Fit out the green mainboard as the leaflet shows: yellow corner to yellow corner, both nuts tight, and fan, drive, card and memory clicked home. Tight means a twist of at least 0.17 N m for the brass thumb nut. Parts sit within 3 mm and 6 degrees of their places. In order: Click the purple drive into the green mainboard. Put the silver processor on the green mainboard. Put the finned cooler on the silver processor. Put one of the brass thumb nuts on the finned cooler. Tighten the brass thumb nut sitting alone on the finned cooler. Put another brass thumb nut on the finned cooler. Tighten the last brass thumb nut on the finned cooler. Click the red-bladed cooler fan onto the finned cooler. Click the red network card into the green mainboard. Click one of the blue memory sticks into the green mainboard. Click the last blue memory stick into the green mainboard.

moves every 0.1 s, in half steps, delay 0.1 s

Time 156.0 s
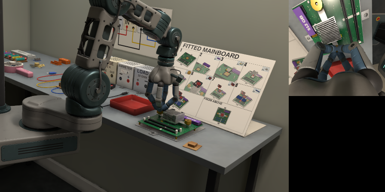C517 R526607563500600500411500545006t500488655i513500655m500513655r487500655e477512518

R498512501498614501500i458500464r542500464
R500512500500614500500t500530479
R500512500500616500500i457500463m500457463r543500463
R500512500500616500500
R501512502498616501500
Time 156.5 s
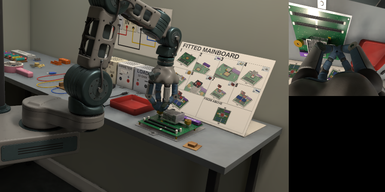C517 R526607563501600501504499600006t500488656i513500656m500513656r487500656e477512519

R501512502500616503500e505502504
R501512502500616500500t500530478m500456462e506502501
R501512502500614500500
R501512502500614500500
R501512502501616502500
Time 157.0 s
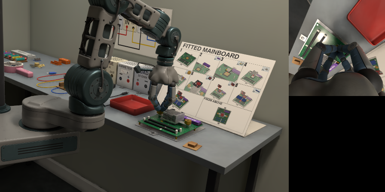C517 R525607563501600500588499547006t500488656i512500656m500513656r488500656e476511519

R501512502501616502500
R501512502500616503500
R501512502498616501500
R501512502500616500500
R500512500501616502500
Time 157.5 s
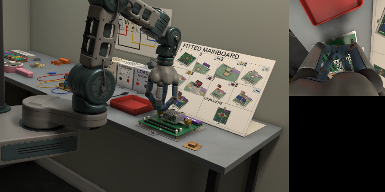C517 R525607564501600500590499456006t500488656i512500656m500513656r487500656e475511521

R502512499501614502500
R502512499501614502500e505502506
R500512500501616502500
R500512500501616502500
R500512500500614500500
